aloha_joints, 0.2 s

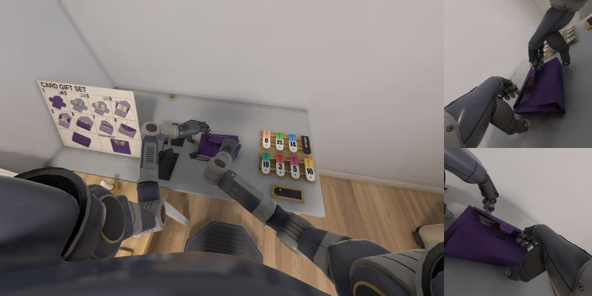R joints -17 20 -46 84 -39 -82 75, 472 52 32, 32 -5 -95, 93 -19 32, 61, tips 15 9 125, 21 85 125, 4 84 126, -12 85 121, -27 87 109. L joints 31 18 -12 78 66 -78 -81, 526 186 40, 30 -35 -89, -49 74 -46, 61, tips 15 -9 124, 21 -85 125, 4 -84 125, -12 -85 122, -28 -87 109. Torso joints 556. Base. Head 10 57. Camera 101 14 644, 53 9 -84, 17 -98 0
[0.549, 0.310, -0.209, 1.364, 1.149, -1.357, -1.411, 0.63, 0.015, -0.009, 0.124, 0.021, -0.085, 0.125, 0.004, -0.084, 0.125, -0.012, -0.085, 0.122, -0.028, -0.087, 0.109, -0.299, 0.355, -0.806, 1.470, -0.678, -1.436, 1.316, 0.63, 0.015, 0.009, 0.125, 0.021, 0.085, 0.125, 0.004, 0.084, 0.126, -0.012, 0.085, 0.121, -0.027, 0.087, 0.109, 0.556, 0.000, 0.000, 0.000, 0.175, 0.996]

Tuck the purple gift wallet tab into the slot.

[0.549, 0.299, -0.210, 1.377, 1.137, -1.346, -1.420, 0.63, 0.015, -0.009, 0.124, 0.020, -0.084, 0.125, 0.005, -0.084, 0.125, -0.012, -0.086, 0.122, -0.027, -0.087, 0.109, -0.298, 0.355, -0.804, 1.466, -0.675, -1.434, 1.317, 0.63, 0.016, 0.009, 0.125, 0.021, 0.085, 0.125, 0.004, 0.084, 0.126, -0.012, 0.085, 0.121, -0.027, 0.087, 0.109, 0.556, 0.000, 0.000, 0.000, 0.175, 0.996]
